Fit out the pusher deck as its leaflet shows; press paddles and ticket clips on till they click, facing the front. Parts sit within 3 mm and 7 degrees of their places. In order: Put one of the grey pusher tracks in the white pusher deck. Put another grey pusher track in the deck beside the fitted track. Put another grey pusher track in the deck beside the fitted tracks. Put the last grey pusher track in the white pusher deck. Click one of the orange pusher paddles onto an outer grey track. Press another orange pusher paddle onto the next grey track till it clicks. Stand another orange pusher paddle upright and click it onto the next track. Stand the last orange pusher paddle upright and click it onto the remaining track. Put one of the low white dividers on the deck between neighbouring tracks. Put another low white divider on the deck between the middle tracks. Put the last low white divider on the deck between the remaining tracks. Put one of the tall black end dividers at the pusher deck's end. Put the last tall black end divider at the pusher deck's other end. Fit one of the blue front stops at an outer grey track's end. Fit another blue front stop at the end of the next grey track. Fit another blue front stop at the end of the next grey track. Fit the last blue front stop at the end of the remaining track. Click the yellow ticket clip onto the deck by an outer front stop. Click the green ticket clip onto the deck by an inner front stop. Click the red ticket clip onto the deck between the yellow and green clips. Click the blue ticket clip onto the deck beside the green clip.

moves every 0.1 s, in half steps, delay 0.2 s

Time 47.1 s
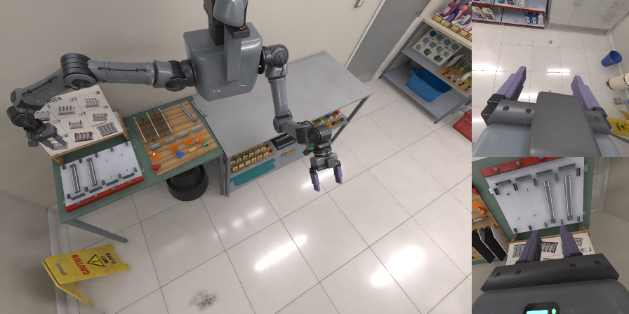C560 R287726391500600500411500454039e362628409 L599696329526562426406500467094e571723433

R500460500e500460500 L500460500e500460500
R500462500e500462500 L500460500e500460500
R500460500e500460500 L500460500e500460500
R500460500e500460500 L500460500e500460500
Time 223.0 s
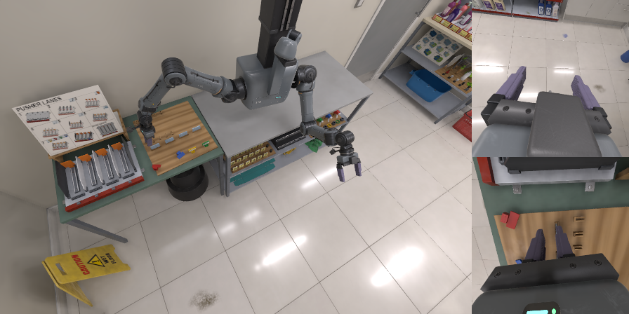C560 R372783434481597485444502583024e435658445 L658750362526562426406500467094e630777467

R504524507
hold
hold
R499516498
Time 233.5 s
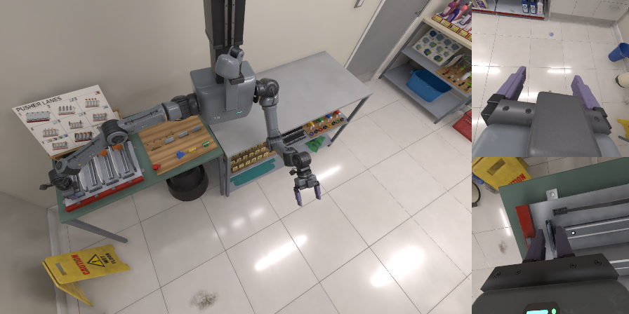C560 R279796350479597489454500589024e362707399 L597750329526562426405500467094e569777434

R500464500e500464500 L500464500e500464500
R500456500e500456500 L500456500e502460499
R501450502e500448500 L500448500e505456496
R503454501e500454500 L500454500e501458497
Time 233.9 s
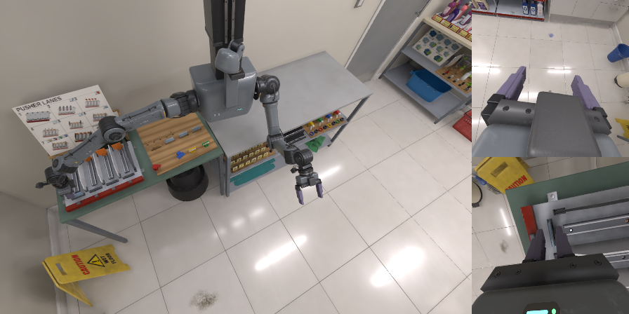C560 R279788350478597489454500589024e362699399 L597742329526562426405500467094e569769434

R500458500e500458500 L499458498e499458498
R500458500e500460500 L500460500e500458500
R500458500e500460500 L500460500e500458500
R500460500e500460500 L500460500e500460500
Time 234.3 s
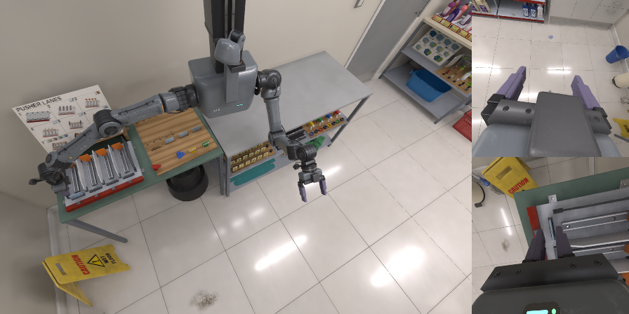C560 R279778350479597489454500589024e362689399 L597731329526562426405500467094e570759433

R500462500e500462500 L500462500e500462500
R500464500e500464500 L500464500e500462500
R500462500e500462500 L500462500e500462500
R500460500e500462500 L500460500e500462500
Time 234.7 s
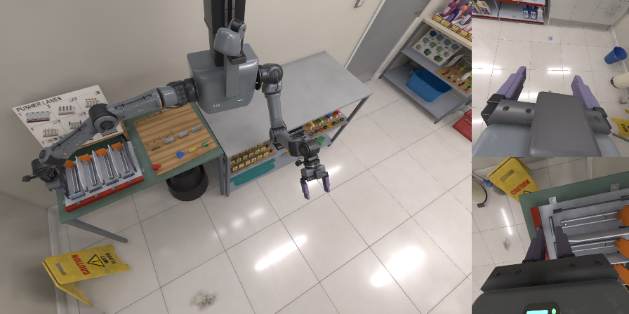C560 R279769350479597489454500589024e362680399 L597723329526562426405500467094e570750433

R500462500e500462500 L500462500e501462502
R500462500e500462500 L500462500e500460500
R501460502e500460500 L500460500e500460500
R500462500e500462500 L500462500e498462501
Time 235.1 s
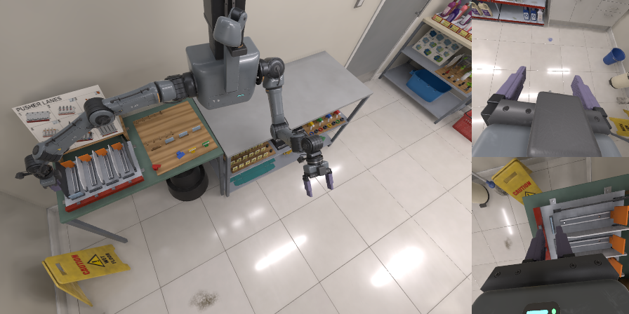C560 R279761350478597489454499589024e362671399 L597714329526562426405500467094e570742433

R500462500e500462500 L500462500e499462503
R500460500e500460500 L498460501e500460500
R500460500e500460500 L500460500e500460500
R500460500e500460500 L500460500e500460500
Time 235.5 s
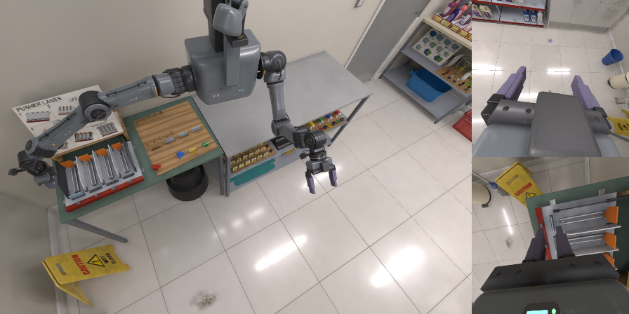C560 R279752350479597489454499589024e362662399 L597705329526562426405500467094e570733433

R500460500e500460500 L500460500e500460500
R500460500e500460500 L500460500e500460500
R500462500e500462500 L500462500e498462501
R500468500e500468500 L500468500e497464503
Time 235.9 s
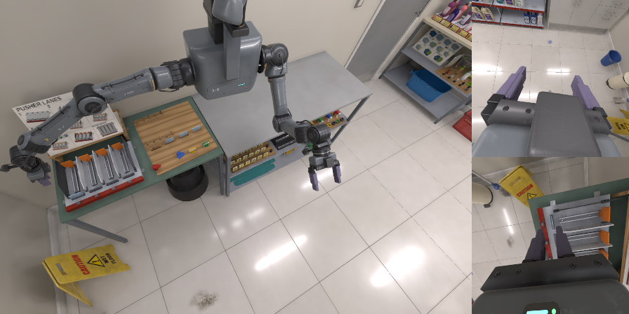C560 R279743350479597489454500589024e362653399 L597696329526562426405500467094e570724433

R500478500e500478500 L500478500e495470506
R500488500 L500488500e497484503
hold
hold
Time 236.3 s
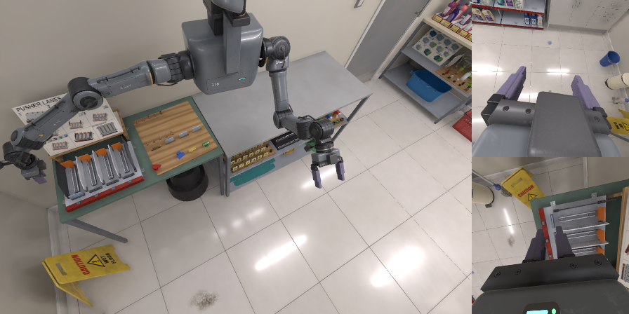C560 R279737350479597489454499589024e362648399 L597691329526562426405500467094e569718434

hold
hold
hold
R516506512
R533512525497500499500e506442498
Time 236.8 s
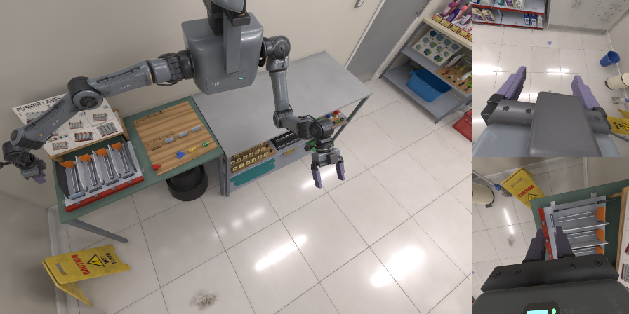C560 R279737350479597489454500589024e362648399 L597691329526562426405500467094e569718434

R545518536495498497500e509434501
R558524551494498495500
R570526558492500494500
R577528564487500493500
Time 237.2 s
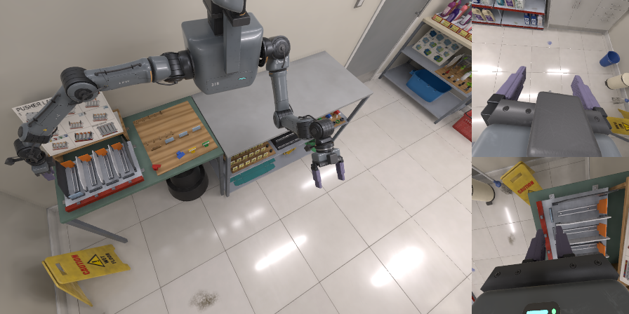C560 R289741358480597486453503588024e363634399 L597691329526562426405500467094e569718434

R578530564487498492500
R580530563487498492500
R580530563487500493500
R578532564489500493500e503488503
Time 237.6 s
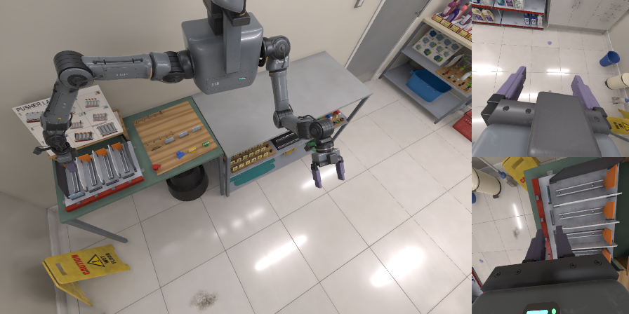C560 R306748372485596476453514587024e365623403 L597691329526562426405500467094e569718434

R578532564492498494500
R577530564492498496500
R578530564494498495500
R579530565497498497500
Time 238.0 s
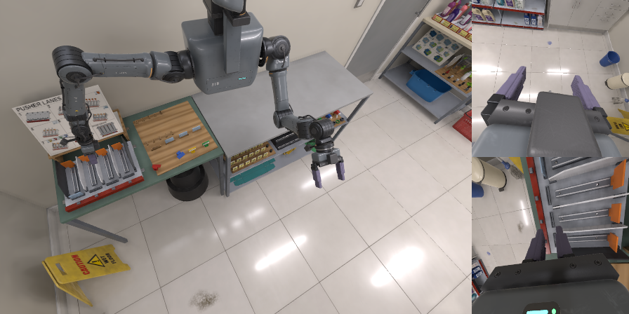C560 R323755386488594469453522585024e365621404 L597691329526562426405500467094e569718434

R577530564
R577532564
R575532567
R576532569503498501500
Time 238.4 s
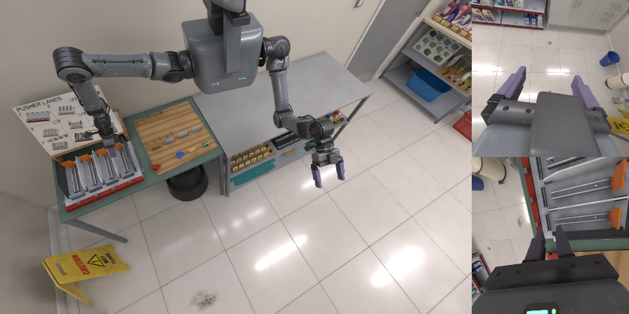C560 R341762401490594467452524585024e363625406 L597691329526562426405500467094e569718434

R575530567506498505500e489540497
R577530566508498504500
R576532569510498505500
R574532569510500505500
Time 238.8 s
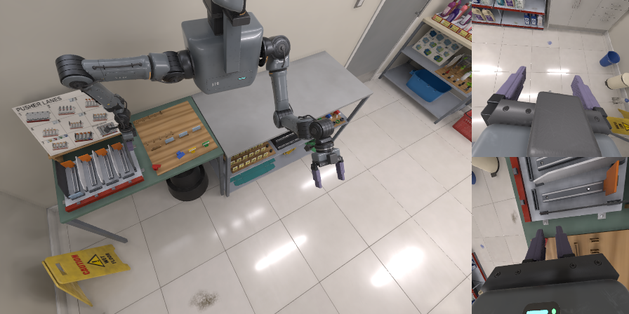C560 R358768416488595471451520585024e359633407 L597690329526562426405500467094e569717434

R576532569510500505500
R576532569513498507500
R574532569515498508500
R574532569513500507500
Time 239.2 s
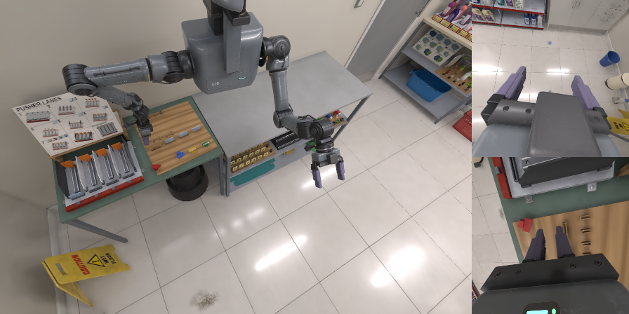C560 R375776432483596479449510586024e355647413 L597691329526562426405500467094e569718434

R573532565510500505500
R565532559508498504500
R549534543
R527538525
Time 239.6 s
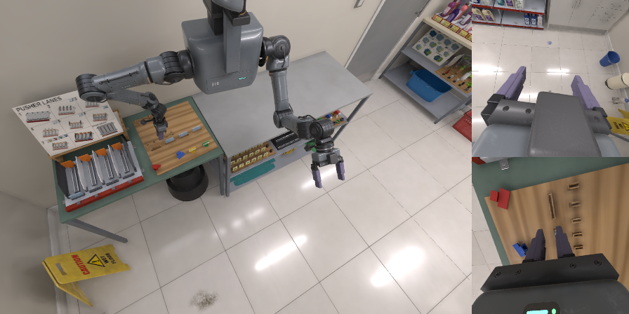C560 R391783446479597487448501586024e353666423 L597691329526562426405500467094e569718434

R511528509
R504512501
hold
hold
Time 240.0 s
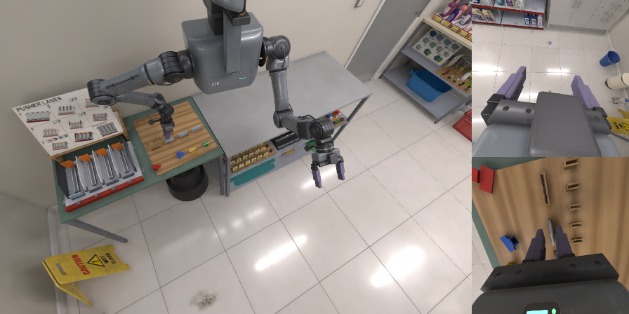C560 R395789450479597487448501586024e354675429 L597691329526562426405500467094e569718434

R497502499
R497516499503502501500
R497532499
R500538500
R502538499
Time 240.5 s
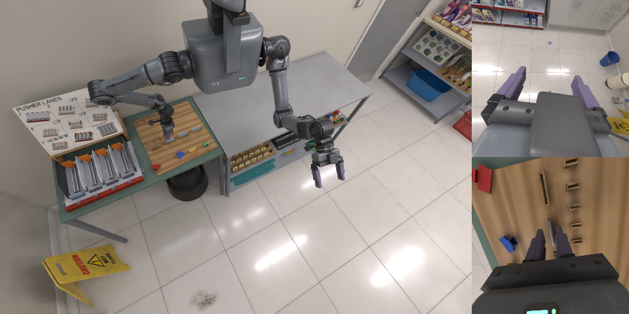C560 R394791449478597488449500586024e354676429 L597691329526562426405500467094e569718434

R502530499
R500522500
hold
R500502500
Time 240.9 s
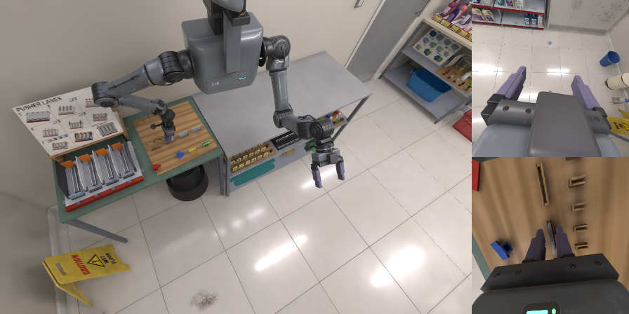C560 R394799449478597488449499586024e356680430 L597691329526562426405500467094e569718434

hold
R500500500500500500476
hold
hold
hold
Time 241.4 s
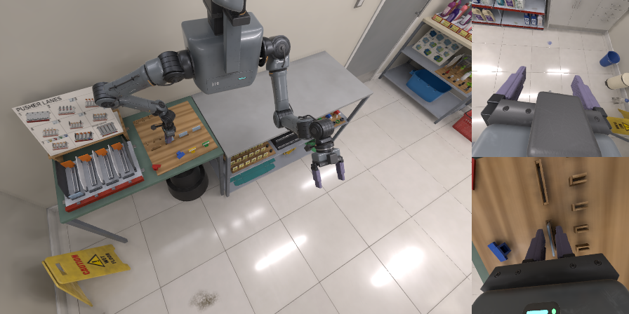C560 R394800449478597488449499586024e356680430 L597691329526562426405500467094e569718434

hold
hold
hold
hold
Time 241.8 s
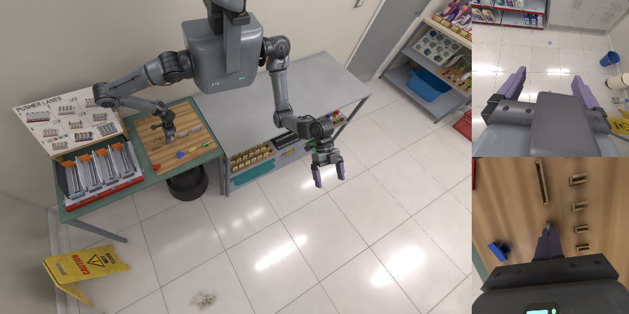C560 R394800449478597488449499586003e356680430 L597691329526562426405500467094e569718434

R500476500
R500450500
R495430497
R489418491
R473416475
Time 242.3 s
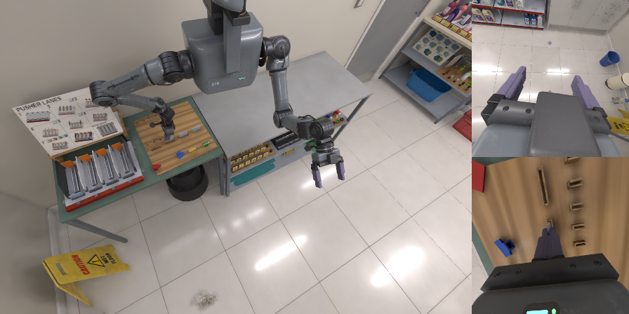C560 R394790449478597488449499586003e354674428 L597691329526562426405500467094e569718434

R455424457
R440442443
R432460437
R427474433502502499500
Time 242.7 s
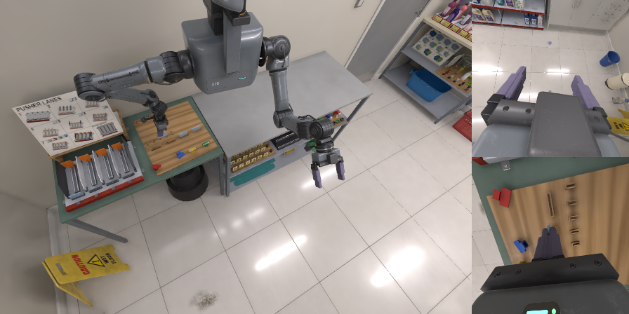C560 R385774440478597488449500586003e354652415 L597691329526562426405500467094e569718434

R424484430
R422492430500502500500
R422500430
R423502428500502500500
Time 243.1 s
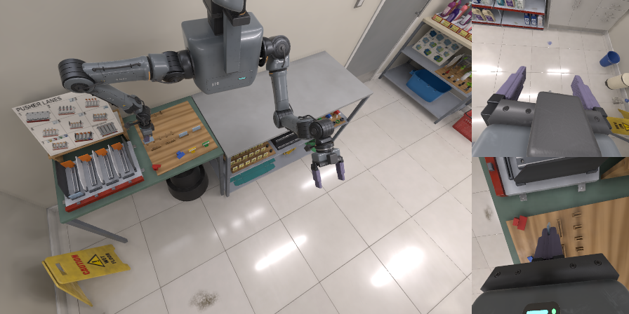C560 R368770425478597488450500587003e360633406 L597691329526562426405500467094e569718434

R423502428
R424502430
R424502430500502500500
R424502430
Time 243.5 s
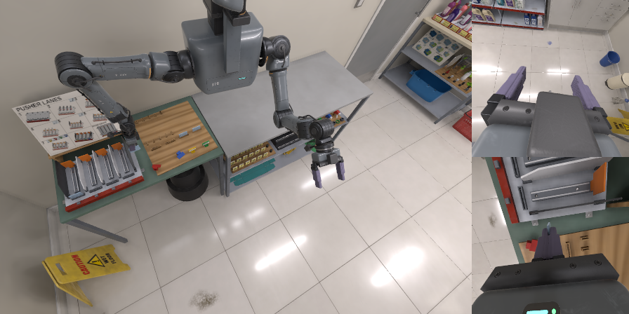C560 R351770409479597488451500587003e362627405 L597691329526562426405500467094e569718434

R424502430
R426502429
R424502430499502503500
R423504428
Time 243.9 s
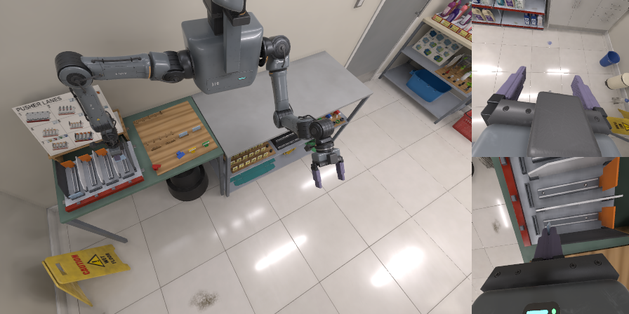C560 R334771393479597489452500588003e361628405 L597691329526562426405500467094e569718434

R426506429500502500500
R424508430
R424514430
R426524431
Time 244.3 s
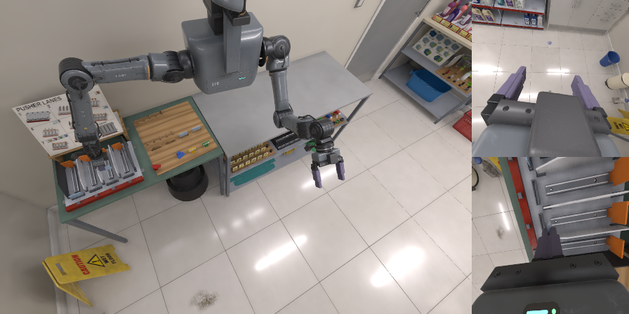C560 R316772377478597489453500588003e359637407 L597691329526562426405500467094e569718434

R431532433499500503500
R450540453
R467544475499502503500
R478548484
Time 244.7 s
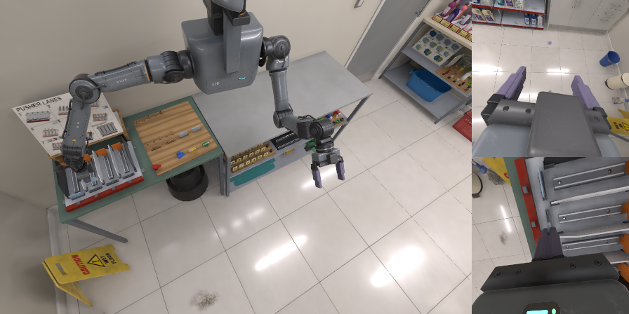C560 R302779363478597488453500588003e355660412 L597691329526562426405500467094e569717434

R491552490500500500500
R501548496
R503528497
R499508498
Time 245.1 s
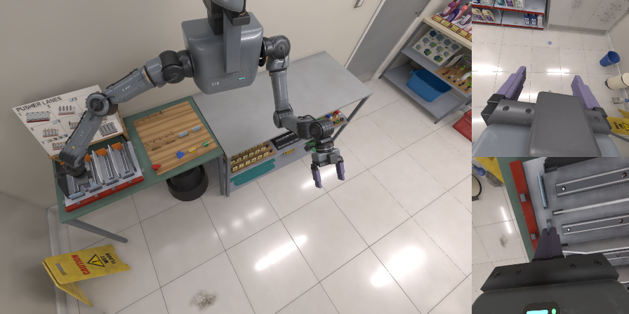C560 R299790362479597488454500589003e361680411 L597691329526562426405500467094e569718434

hold
hold
R502512499
R502520499500498500500
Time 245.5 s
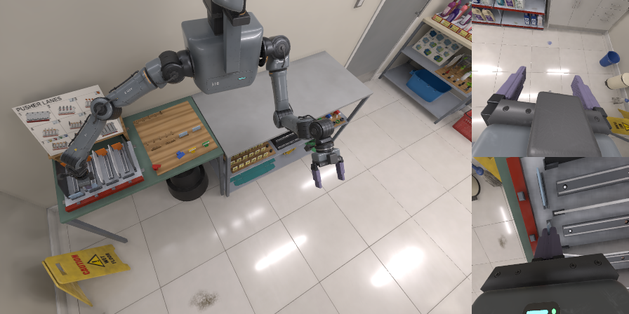C560 R299791361478597488454500589003e362681410 L597691329526562426405500467094e569718434

R504524501
R500520500501500502500
R500518500
R500514500
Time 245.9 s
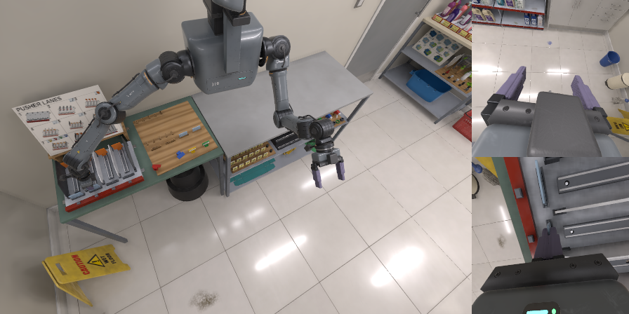C560 R300795361478597488453500589003e366687407 L597691329526562426405500467094e569718434

R499506498
hold
R500502500
hold
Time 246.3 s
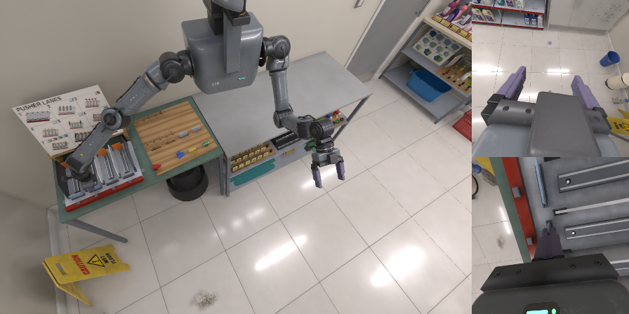C560 R300797361478597489454500589003e370690404 L597691329526562426405500467094e569717434

hold
R500502500500500500521
hold
hold
hold
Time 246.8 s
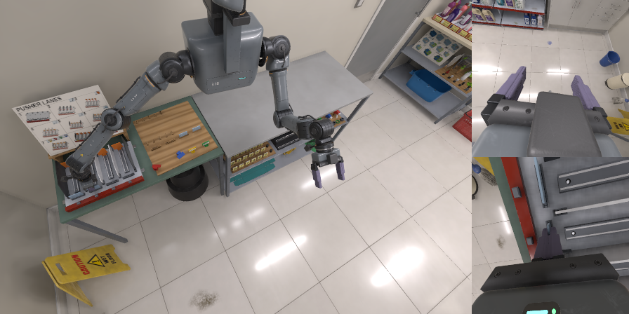C560 R300797361478597489454500589003e370690404 L597691329526562426405500467094e569718434

hold
hold
hold
hold
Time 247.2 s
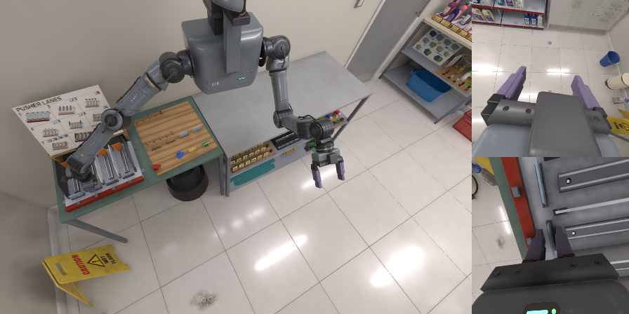C560 R300797361478597489454500589024e370690404 L597691329526562426405500467094e569718434

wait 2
R499486504
R499468503
R495456497
R501454497
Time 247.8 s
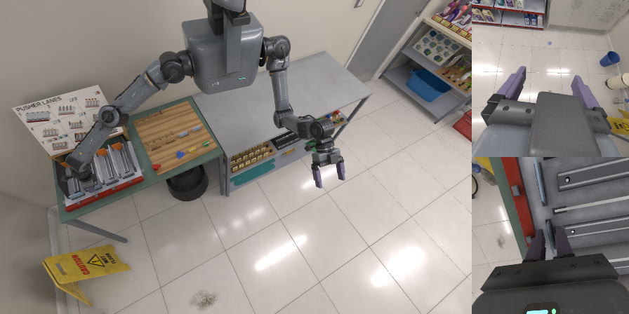C560 R299794362477597489454499589024e365685409 L597691329526562426405500467094e569717434

R502446499
R500458500
hold
R504500501
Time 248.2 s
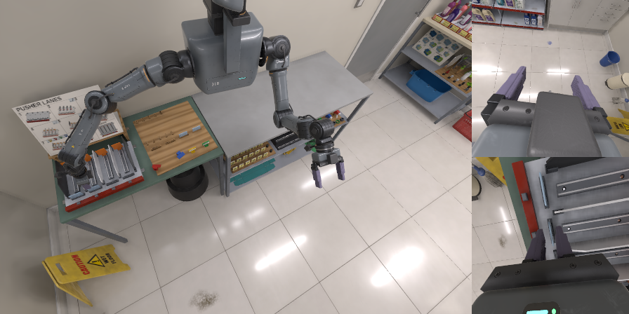C560 R299783361477597489453499589024e358672413 L597691329525562426405500467094e569717434

hold
R498498501
R499482503
R501458504
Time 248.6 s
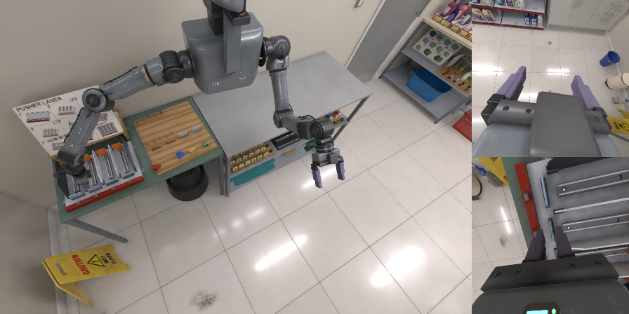C560 R300783361477597489454500589024e357672413 L597691329526562426405500467094e569718434

R511452509
R532468523497498499500
R549480537e518402457
R560484551496500495500
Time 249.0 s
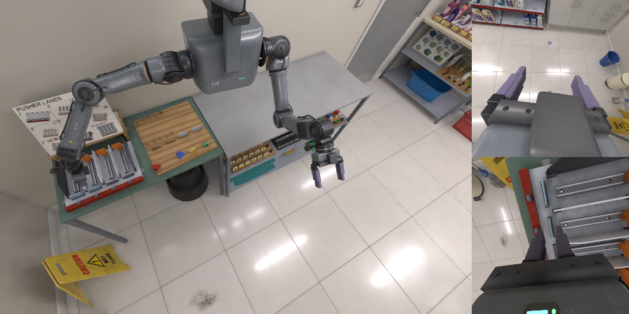C560 R303775364477597487453500588024e356652409 L597691329526562426405500467094e569718434

R569488560489500493500
R578496570487500492500
R582502569487500492500
R582506567487498492500
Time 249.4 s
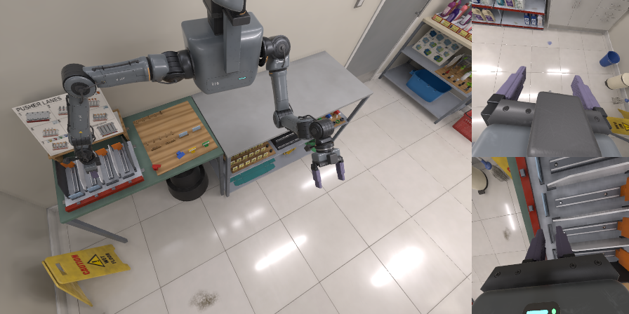C560 R318772377482597481453508588024e360636404 L597691329526562426405500467094e569717434

R582510567487498493500
R582510567488498495500
R582510567490498495500
R580510567492498494500
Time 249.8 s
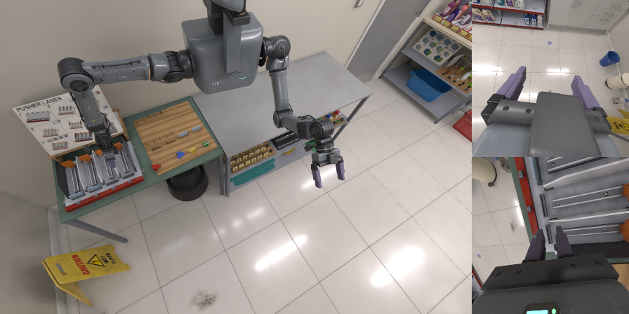C560 R337774392486595472453519586024e360633405 L597691329526562426405500467094e569717434

R580510569494500495500
R580512569495500497500
R582512569497498499500
R580510569
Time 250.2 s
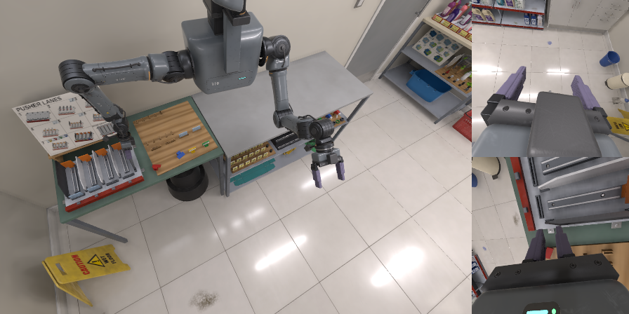C560 R355776407489594467453524585024e358638408 L597691329526562426405500467094e569717434

R578510570503498501500
R579512572505498503500
R579512572508498504500
R579510572508498506500
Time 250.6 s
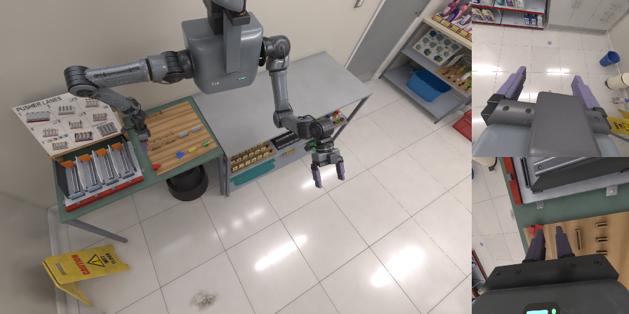C560 R373778423488594469451522585024e355649413 L597691329526562426405500467094e569717434

R579510572510498505500
R579512574512500505500
R579512572513500507500
R579512572513498508500
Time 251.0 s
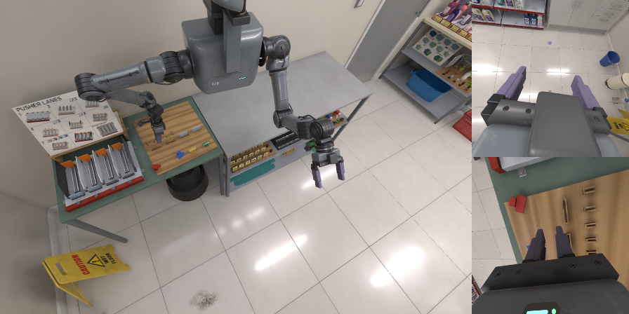C560 R391781439485596476450513586024e353665423 L597691329526562426405500467094e569717434

R578512574513498508500
R576514570510498505500e531598612
R570514562508498504500e538576630
R548520546e534548609
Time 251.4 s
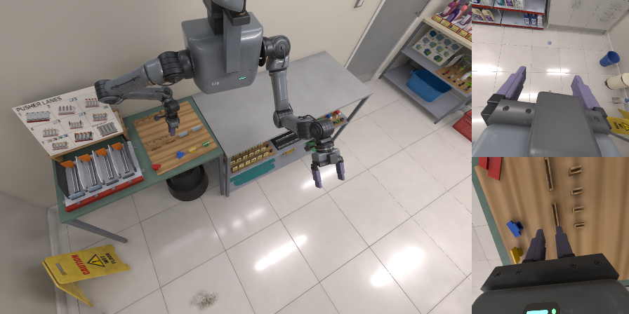C560 R408783456480597486449502586024e357687444 L597691329526562426405500467094e569717434

R525530526501500502500e525524566
R511526507e512510532
hold
hold
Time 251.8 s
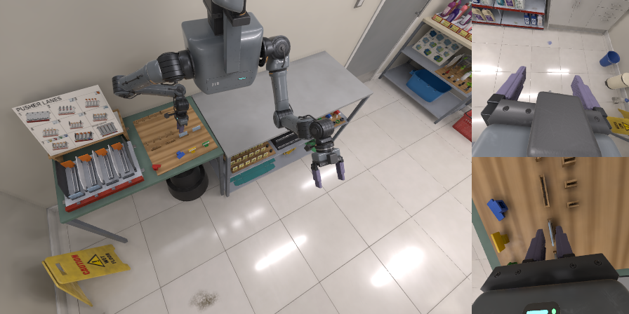C560 R415789462479597487449500586024e363694460 L597691329526562426405500467094e569718434

hold
R500518500
R502534499
R501540497
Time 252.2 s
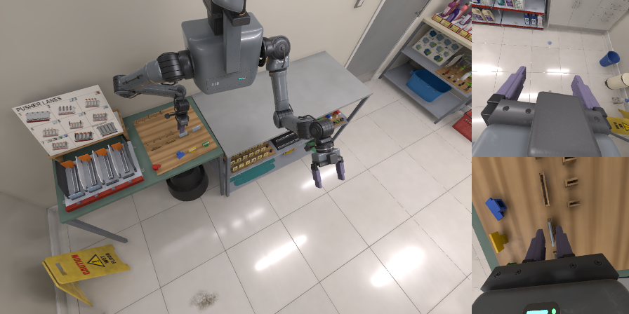C560 R416790463479597487448500586024e363694460 L597691329526562426405500467094e569718434

R500538500
R500530500
R501520502
R500510500
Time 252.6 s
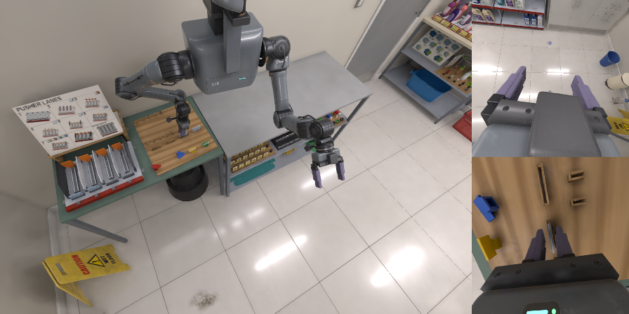C560 R416799462479597487448500586024e364696459 L597691329526562426405500467094e569718434

hold
R500500500
R500500500500500500476
hold
hold
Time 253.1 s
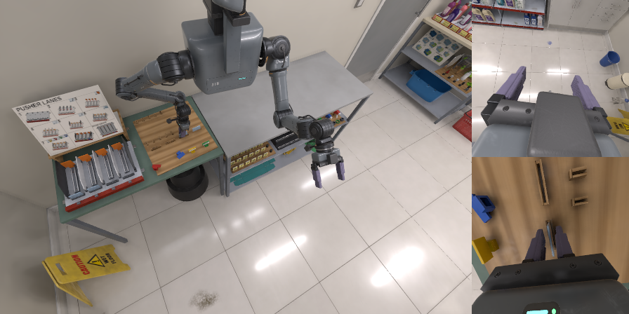C560 R416800462479597487448500586024e365697459 L597691329526562426405500467094e569718434

hold
hold
hold
hold
hold
